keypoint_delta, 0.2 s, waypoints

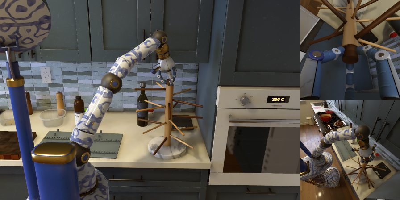R 113 489 1434, 25 94 22, -24 -16 96, 26, tips 0 -21 145, 19 12 145, -18 10 145. Base. Camera 906, 1 38 92, 100 -1 0

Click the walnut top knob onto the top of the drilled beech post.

R501501502497498513504503486t500525487i468480478m529483480 B500500500
